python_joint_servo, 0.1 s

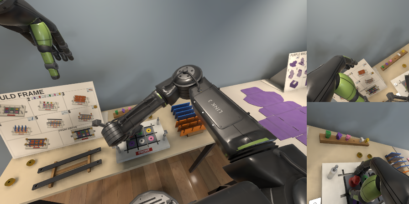R joints 96 3 -115 107 63 -93 148, 426 -1 36, 7 5 -100, 78 -62 2, 38, tips 16 20 124, 24 73 125, 6 73 125, -10 40 66, -22 39 59. L joints 125 36 -77 100 90 -102 64, 443 129 424, 0 0 -100, -100 0 0, 96, tips 15 12 123, 21 -106 124, 4 -106 125, -13 -107 122, -28 -104 102. Torso joints 350. Base. Camera 102 -23 545, 70 -22 -68, -29 -96 0
right.servo_j([1.682, 0.060, -2.011, 1.867, 1.093, -1.631, 2.579])
right.gripper.move(0.038)
right.move_thumb(0.016, 0.020, 0.124)
right.move_index(0.024, 0.073, 0.125)
right.move_middle(0.006, 0.073, 0.125)
right.move_ring(-0.010, 0.040, 0.066)
right.move_little(-0.022, 0.039, 0.059)
left.servo_j([2.174, 0.629, -1.337, 1.744, 1.573, -1.783, 1.112])
left.gripper.move(0.096)
left.move_thumb(0.015, 0.012, 0.123)
left.move_index(0.021, -0.106, 0.124)
left.move_middle(0.004, -0.106, 0.125)
left.move_ring(-0.013, -0.107, 0.122)
left.move_little(-0.028, -0.104, 0.102)
torso.move(0.350)
base.move(0.000, 0.000, 0.000)

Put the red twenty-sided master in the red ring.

right.servo_j([1.702, 0.069, -1.989, 1.880, 1.112, -1.644, 2.567])
right.gripper.move(0.042)
right.move_thumb(0.015, 0.018, 0.125)
right.move_index(0.024, 0.073, 0.126)
right.move_middle(0.007, 0.074, 0.126)
right.move_little(-0.021, 0.039, 0.059)
